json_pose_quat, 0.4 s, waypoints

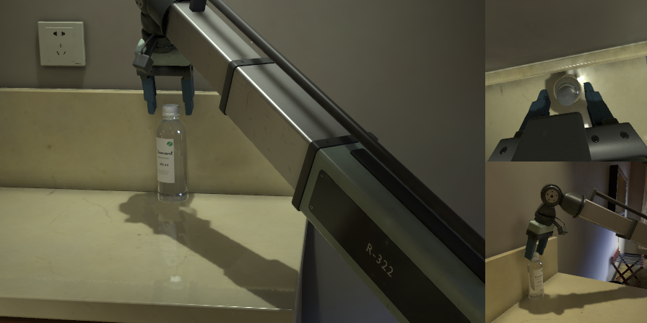R 551 -693 178, 0 -35 -94, -100 1 0, 57. Camera 255 667 442, 12 -96 -26, -99 -12 0
{"arm": {"position": [0.551, -0.693, 0.178], "rotation": [0.124, 0.694, -0.698, 0.126], "gripper": 0.057}}

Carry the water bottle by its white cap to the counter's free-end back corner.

{"arm": {"position": [0.551, -0.693, 0.177], "gripper": 0.025}}
